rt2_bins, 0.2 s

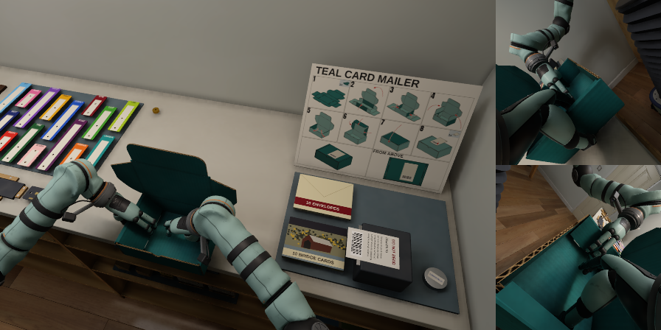R 480 -35 853, 9 2 -100, 6 100 2, 81, tips 13 -10 102, 18 90 104, 3 90 105. L 471 94 866, 0 -8 -100, -1 100 -8, 50, tips 13 -12 105, 18 -75 105, 3 -75 105. Base. Camera 181 -302 1617, 59 19 -79, 27 -96 -2

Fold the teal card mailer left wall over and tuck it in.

0 128 128 128 128 128 128 27 129 128 129 128 128 128 128 128 128 128 130 128 123 128 128 108 128 127 128 128 128 128 128 128 128 128 128 128
